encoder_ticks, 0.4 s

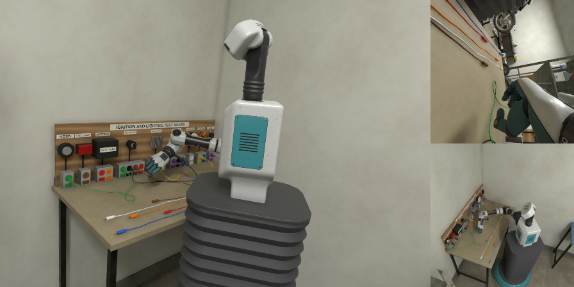R joints 3 57 99 111 -67 -112, 444 -331 65, 56 27 -78, -17 96 20, 9, tips 18 30 106, 18 64 108, 7 44 74, -10 40 66, -21 40 60. Torso joints 339. Base. Camera -4 868 555, 12 -97 -22, -98 -15 12
2078,2691,3172,3306,1289,779,9,18,30,106,18,64,108,7,44,74,-10,40,66,-21,40,60,339,0,0,2048

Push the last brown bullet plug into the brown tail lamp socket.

2084,2626,3251,3225,1140,736,9,19,30,107,18,64,107,7,44,73,-10,40,66,-21,40,60,339,0,0,2048
